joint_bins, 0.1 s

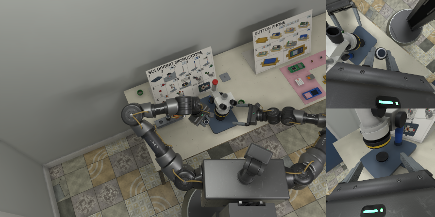R joints 85 47 -111 121 -3 -3 -106, 489 -56 94, 24 89 -38, 97 -25 2, 106. L joints 123 42 -92 131 -61 33 63, 379 140 244, -7 -40 -91, -76 62 -21, 30. Torso joints 594. Base. Camera -236 277 1704, 43 6 -90, 1 -100 -6

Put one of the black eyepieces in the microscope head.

128 128 128 128 128 128 128 247 136 115 133 125 125 121 142 43 128 128 128 128
